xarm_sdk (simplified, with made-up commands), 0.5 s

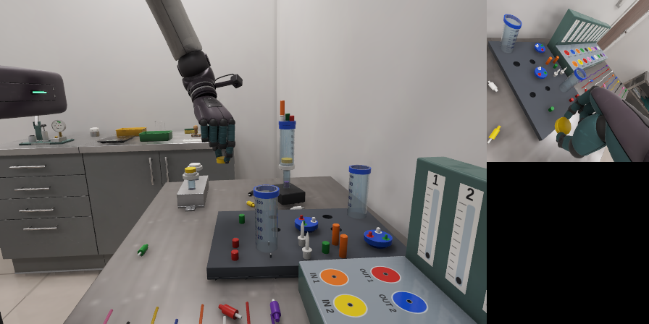R 427 271 155, 0 -1 -100, 63 -77 1, 14, tips 15 27 124, 16 66 125, 7 45 63, -10 42 56, -22 42 51. Base. Camera 594 -337 290, -19 95 -23, 98 19 -3
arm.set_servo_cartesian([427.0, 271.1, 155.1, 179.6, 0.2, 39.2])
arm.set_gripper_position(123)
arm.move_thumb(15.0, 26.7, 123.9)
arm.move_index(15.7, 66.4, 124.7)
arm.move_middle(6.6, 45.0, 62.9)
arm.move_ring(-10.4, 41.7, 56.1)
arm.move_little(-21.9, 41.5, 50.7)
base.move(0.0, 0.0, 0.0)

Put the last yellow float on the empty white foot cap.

arm.set_servo_cartesian([341.7, 377.9, 153.2, 179.4, 0.3, 62.4])
arm.set_gripper_position(0)
arm.move_thumb(16.0, 40.7, 120.0)
arm.move_index(17.6, 53.4, 121.5)
arm.move_middle(6.6, 44.2, 63.5)
arm.move_ring(-10.4, 43.6, 55.1)
arm.move_little(-21.4, 41.6, 50.5)
